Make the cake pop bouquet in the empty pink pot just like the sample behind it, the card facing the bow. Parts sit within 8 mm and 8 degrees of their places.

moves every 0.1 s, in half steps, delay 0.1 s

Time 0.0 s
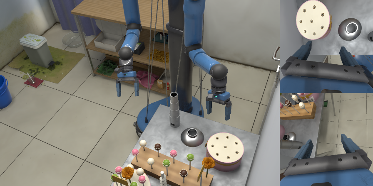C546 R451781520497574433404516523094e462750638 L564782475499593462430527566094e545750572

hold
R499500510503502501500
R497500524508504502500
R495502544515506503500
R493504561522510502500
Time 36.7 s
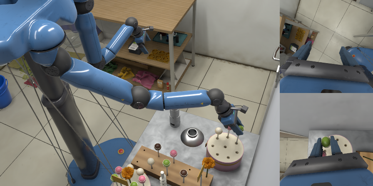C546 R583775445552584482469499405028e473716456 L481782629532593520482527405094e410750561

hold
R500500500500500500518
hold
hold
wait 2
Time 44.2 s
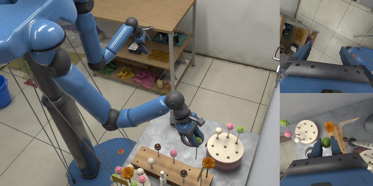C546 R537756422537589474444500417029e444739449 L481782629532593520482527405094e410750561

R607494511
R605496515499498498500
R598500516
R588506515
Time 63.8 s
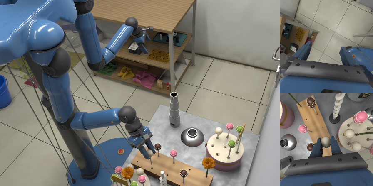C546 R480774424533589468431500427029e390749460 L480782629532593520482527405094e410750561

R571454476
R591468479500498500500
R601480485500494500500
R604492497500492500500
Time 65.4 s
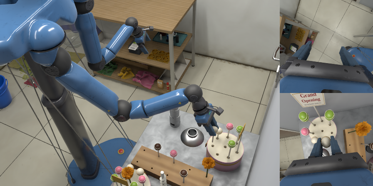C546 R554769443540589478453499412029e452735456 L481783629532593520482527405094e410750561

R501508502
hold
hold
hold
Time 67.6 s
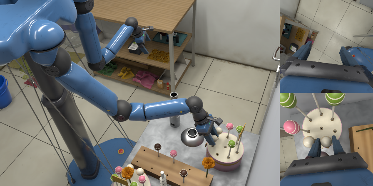C546 R554788444539589478454498411039e451736457 L481782629532593520482527405094e410750561

hold
R491480505
R480460509
R463450504
R448446497503502501500
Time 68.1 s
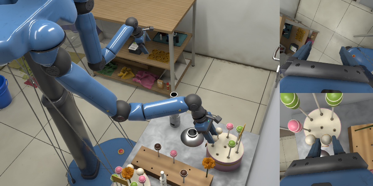C546 R551782445539589478454499411039e447738457 L481783629532593520482527405094e410750561

R430448486
R415458479503502501500
R403476474504502503500
R399494471
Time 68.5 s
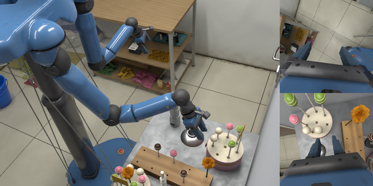C546 R535772442539590479453500412039e433744455 L481783629532593520482527405094e410750561

R398510472502500503500
R398520472
R405526473500502504500
R417530475
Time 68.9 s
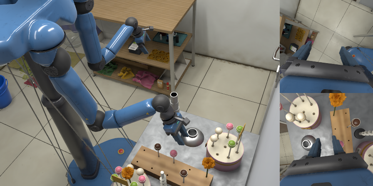C546 R512774435537591481453501412039e414749455 L481782629532593520482527405094e410750561

R446530482
R474528487
R492518490
R498510497
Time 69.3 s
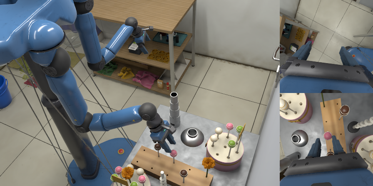C546 R502780432536591480452500412039e405750456 L480782629532593520482527405094e410750561

hold
hold
hold
hold
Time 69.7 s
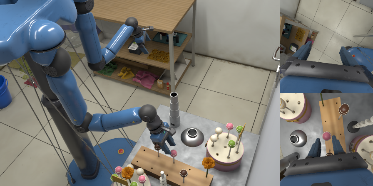C546 R502781432536591480452500412039e405750456 L481782629532593520482527405094e410750561

R505512497
R511524491501500502500
R513534490
R516538491
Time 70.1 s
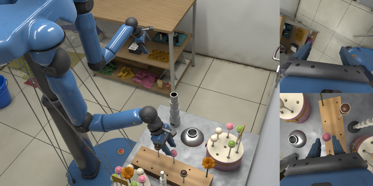C546 R504785430535591481452500412039e407750456 L480782629532593520482527405094e410750561

R512530493
R507518496
R502508499
R500502500
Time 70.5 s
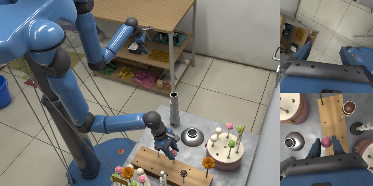C546 R506791429535592481452500412039e408750455 L481782629532593520482527405094e410750561

hold
hold
R500500500500500500497
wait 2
R500498500
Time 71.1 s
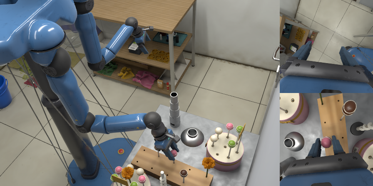C546 R506791429535591481452500412036e408750455 L481782629532593520482527405094e410750561

R500498500500500500497
hold
R500500500500500500497
hold
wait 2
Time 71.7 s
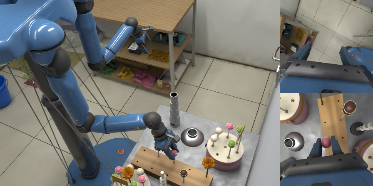C546 R506791429535591481452500412031e408750455 L481782629532593520482527405094e410750561

R500500500500500500497
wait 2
R500478500
R500454500
R500428500
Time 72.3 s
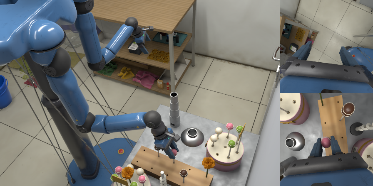C546 R506786429536591481452500412030e408750455 L481782629532593520482527405094e410750561

R500414500500500500497
R507414501500502500496
R516426500498506501508
R535448501498508501500
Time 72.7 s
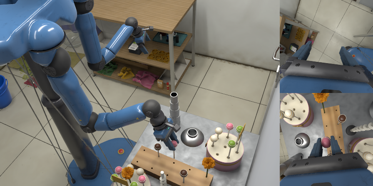C546 R508768429535591479450500413029e416749454 L480782629532593520482527405094e410750561

R557466503500508500508
R580482504500508500500
R593492503500510500500
R599492505499512498500
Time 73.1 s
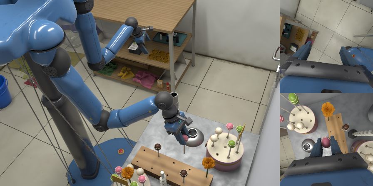C546 R524763430533592477444499417029e433744453 L481782629532593520482527405094e410750561

R601488505499512498500
R600488504499512498500
R597492506499510498500
R586498502499510498500
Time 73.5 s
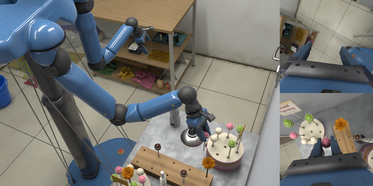C546 R546761431531591473437499422029e453735453 L481782629532593520482527405094e410750561

R572504501499510498500
R545514503
R522520502
R505516502
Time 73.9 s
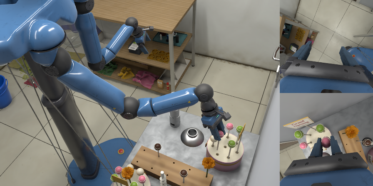C546 R557764431530591471434498425029e461728453 L481783629532593520482527405094e410750561

R500506500
R499502498500502500500
hold
R500500500
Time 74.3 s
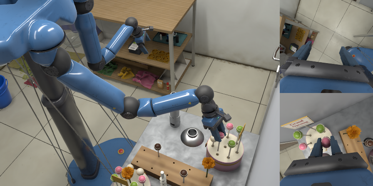C546 R557765431530591471433499426029e461728453 L480782629532593520482527405094e410750561

hold
R500502500
R499508498502500499500
R499518498
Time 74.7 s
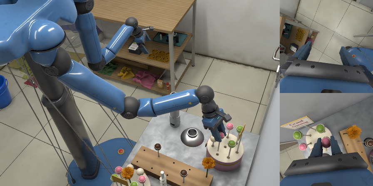C546 R557766431530591472433499426029e461728453 L481782629532593520482527405094e410750561

R499534498
R499548498
R500552500
R500546500
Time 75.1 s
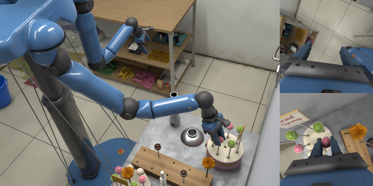C546 R557776431530591472433499426029e460729453 L481782629532593520482527405094e410750561

R500536500
R498526501
R498512501
R500502500
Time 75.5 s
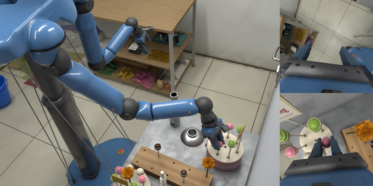C546 R557782431530591472433499426029e459729453 L481782629532593520482527405094e410750561

R500500500
R500500500501500502500
hold
hold
R500500500500500500538
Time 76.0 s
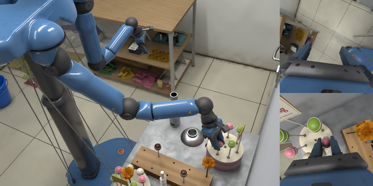C546 R557782431530591472433499426029e460729453 L481782629532593520482527405094e410750561

hold
hold
hold
hold
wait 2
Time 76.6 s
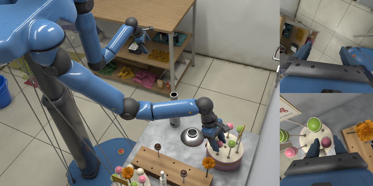C546 R557782431530591472433499426061e460729453 L481782629532593520482527405094e410750561

hold
hold
hold
R492480507
R485458510501498497500
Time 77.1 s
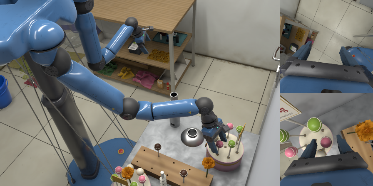C546 R557780432530591472433499426067e459730453 L481782629532593520482527405094e410750561

R480444504499496494500
R470438491496494489500
R457440471494492485500
R444450453492492486500
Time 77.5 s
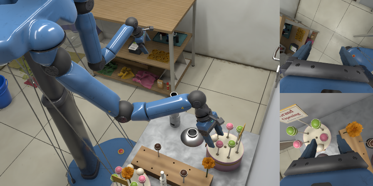C546 R550767430538588472437503423067e450736453 L481783629532593520482527405094e410750561

R437470444490492485500
R435490440490494485500
R445514446489494488500
R461528458488492491500
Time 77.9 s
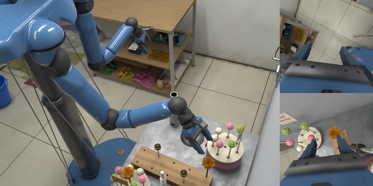C546 R537764418549581468441503419067e434744451 L480782629532593520482527405094e410750561

R482532471490492494500
R499528482494494497500
R504518491
R503508496
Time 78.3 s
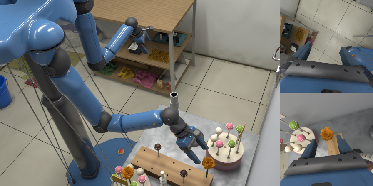C546 R535770413553578466445501416067e428746450 L481782629532593520482527405094e410750561

R502502499
hold
hold
hold
